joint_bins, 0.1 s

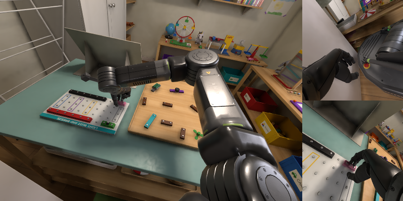R joints 115 49 -113 104 61 -89 114, 556 -315 803, 0 0 -100, 55 -84 0, 28, tips 15 25 124, 24 69 126, 6 68 125, -10 40 65, -21 39 58. L joints -54 23 1 96 128 -27 -128, 23 255 439, 5 -17 -99, -84 53 -13, 31, tips 15 -23 124, 21 -70 126, 4 -70 125, -12 -71 122, -28 -73 109. Torso joints 161. Base. Head -45 34. Camera 152 -63 1246, 47 -59 -66, -69 -71 14

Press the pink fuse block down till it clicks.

127 128 128 128 127 129 129 76 128 128 128 128 128 128 128 128 128 128 128 128 128 128 128 128 128 128 128 128 128 128 82 128 128 128 128 128 128 128 128 128 128 128 128 128 128 128 128 128 128 128 128 128
